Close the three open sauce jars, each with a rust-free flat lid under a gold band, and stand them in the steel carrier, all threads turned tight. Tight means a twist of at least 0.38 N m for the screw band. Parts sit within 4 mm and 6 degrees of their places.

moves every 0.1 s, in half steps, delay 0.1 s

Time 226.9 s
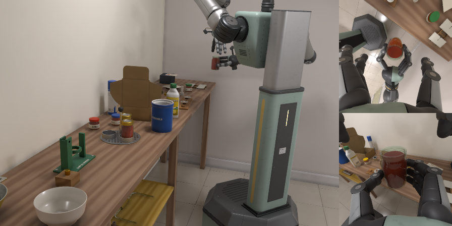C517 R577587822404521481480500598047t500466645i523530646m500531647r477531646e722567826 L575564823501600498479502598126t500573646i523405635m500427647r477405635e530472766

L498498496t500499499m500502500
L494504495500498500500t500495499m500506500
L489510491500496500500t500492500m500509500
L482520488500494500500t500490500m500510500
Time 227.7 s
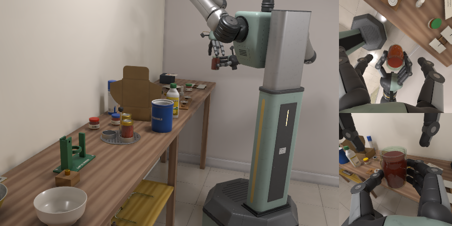C517 R577587822404521481480500598047t500466645i523530646m500531647r477531646e722567826 L570571821501600498473502596102t500562646i523397628m500442647r477398629e525476765

L465542479502488501500t500494499m500511500
L465540479500488500500t500493499m500511495
L467540481500488500500t500492499m500511490
L467540481500488500500t500492500m500505495
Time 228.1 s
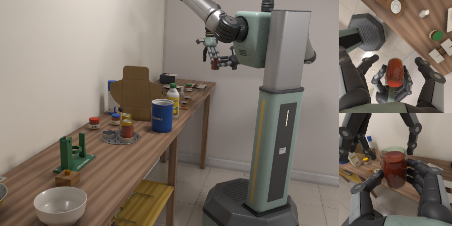C517 R577587822404521481480500598047t500466645i523530646m500531647r477531646e722567826 L561581816501600498463502593078t500553645i523397629m500458644r477398629e516483763

L467538481502488501500t500491497m500504494
L464540481502488501500t500491494e478520489
L464540481500488500500t500491491
L467540481500488500500t500495497m500503498r500500501
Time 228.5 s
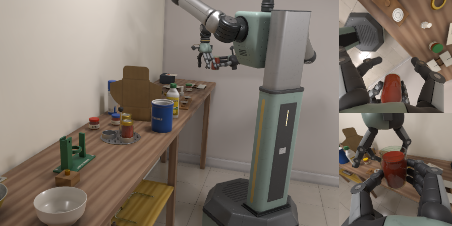C517 R577587822404521481480500598047t500466645i523530646m500531647r477531646e722567826 L554589813501600499455501589063t500545643i523397629m500464637r477398629e512487761

L467540481500488500500t500501504i500502502m500504499r500503503
L466538482502488501500t500500499i500501500m500499500r500499500
L467540481502488501500t500498497m500499500r500499500
L467538481500488500500t500498498i500501501m500501500r500502501
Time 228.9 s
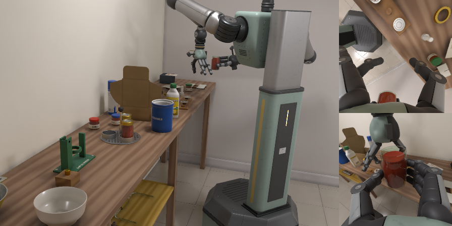C517 R577587822404521481480500598047t500466645i523530646m500531647r477531646e722567826 L547599810501600499447501585057t500541641i523399630m500466636r477398630e506492758

L467540481500488500500t500498495i500497497m500499500r500500499
L466540482502488501500t500499497i500497497r500499499
L467540481502488501500t500500497i500496496
L468544482500488500500i500497498e485522487
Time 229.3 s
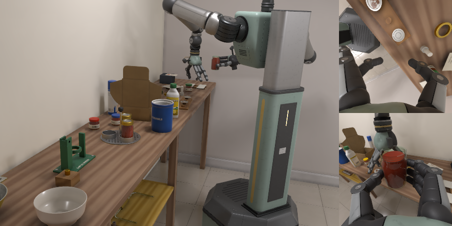C517 R577587822404521481480500598047t500466645i523530646m500531647r477531646e722567826 L538609806500600499439501579054t500537635i523401633m500465636r477398629e500500754

L471550484500490500500m500499500e488530496
L479556488500494500500i500496496e484554497
L486560491500496500500i500498498e486560501
L492550494
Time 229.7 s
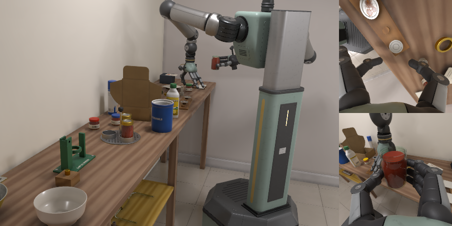C517 R577587822404521481480500598047t500466645i523530646m500531647r477531646e722567826 L533619803501600499434501575056t500538634i523399630m500464636r477398629e498506753

L500534497
L503516497502500501500
L501502498
hold
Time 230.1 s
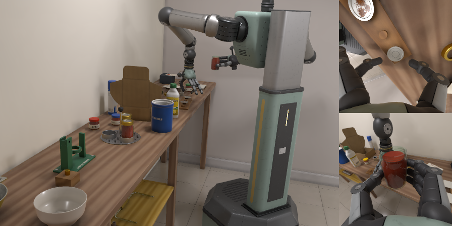C517 R577587822404521481480500598047t500466645i523530646m500531647r477531646e722567826 L532628803500600499433501574056t500538635i523398629m500464636r477398629e497513754

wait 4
L501498498
hold
hold
L501506498
L503512497e499522502
